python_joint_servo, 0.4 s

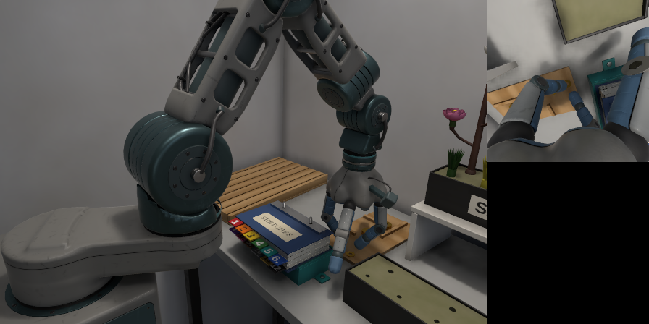R joints 30 -26 27 116 0 37 -119, 555 -108 46, 0 0 -100, -42 91 0, 12, tips 0 -16 157, 124 0 138, 0 15 157, -124 0 138. Torso joints 586. Base. Camera 5 -503 471, 55 75 -37, 80 -60 -2
arm.servo_j([0.525, -0.454, 0.475, 2.022, 0.001, 0.645, -2.078])
arm.gripper.move(0.012)
arm.move_thumb(0.000, -0.016, 0.157)
arm.move_index(0.124, 0.000, 0.138)
arm.move_middle(0.000, 0.015, 0.157)
arm.move_ring(-0.124, 0.000, 0.138)
torso.move(0.586)
base.move(0.000, 0.000, 0.000)

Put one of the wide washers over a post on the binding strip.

arm.servo_j([0.524, -0.454, 0.505, 2.023, 0.001, 0.614, -2.078])
arm.move_index(0.123, 0.000, 0.139)
arm.move_middle(0.000, 0.016, 0.157)
